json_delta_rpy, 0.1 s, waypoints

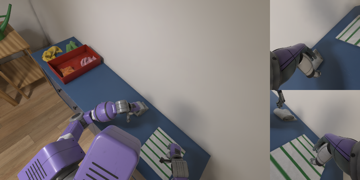R 533 -137 123, 0 0 -100, 94 34 0, 28, tips 15 25 124, 21 68 125, 4 69 125, -12 69 122. L 544 200 103, 0 0 -100, -98 17 0, 46, tips 15 -17 124, 21 -77 125, 4 -77 125, -13 -78 122. Base. Camera 190 22 1000, 47 29 -83, 72 -68 16

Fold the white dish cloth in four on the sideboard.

{"right": {"position": {"x": 0.2, "y": 0.5, "z": -0.2}, "rotation": {"roll": -0.1, "pitch": 0.1, "yaw": -0.1}, "grip": 0.30, "thumb": {"thumb_x": -0.1, "thumb_y": 0.1, "thumb_z": 0.0}, "index": {"index_x": 0.0, "index_y": -0.2, "index_z": 0.0}, "middle": {"middle_x": 0.4, "middle_y": 1.1, "middle_z": -0.3}, "ring": {"ring_x": -0.5, "ring_y": 0.7, "ring_z": -0.1}}, "left": {"position": {"x": 0.6, "y": -0.6, "z": 0.4}, "rotation": {"roll": 0.2, "pitch": 0.4, "yaw": 0.4}, "thumb": {"thumb_x": -0.3, "thumb_y": 1.7, "thumb_z": 0.4}}, "base": {"forward": 1.4, "left": -34.2, "turn_left": 0.9}}
